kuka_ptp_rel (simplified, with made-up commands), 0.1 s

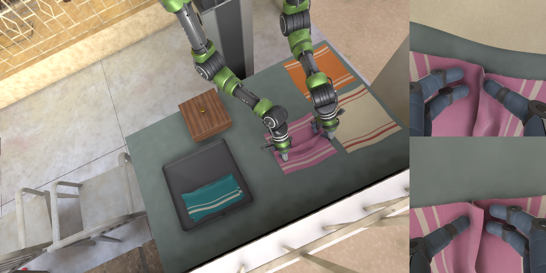R joints -21 7 80 -20 -52 -148, 545 -71 15, 0 0 -100, -100 6 0, 21, tips 0 -18 141, 12 23 144, -12 18 144. L joints -13 5 83 -15 -50 -156, 547 135 15, 0 0 -100, 100 9 0, 20, tips 0 15 140, 12 -26 145, -12 -18 144. Torso joints 720. Base. Camera 816 -320 1081, -43 -2 -90, 39 90 -20

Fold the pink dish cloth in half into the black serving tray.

R: GRIP(27.4)
R: SET_thumb({thumb_x 0.0, thumb_y -4.9, thumb_z 1.9})
R: SET_index({index_x 0.0, index_y 5.1, index_z 0.9})
R: SET_middle({middle_x 0.0, middle_y 5.1, middle_z 1.6})
L: GRIP(25.2)
L: SET_thumb({thumb_x 0.0, thumb_y 6.4, thumb_z 1.5})
L: SET_index({index_x 0.0, index_y -5.8, index_z 1.8})
L: SET_middle({middle_x 0.0, middle_y -5.0, middle_z 1.5})
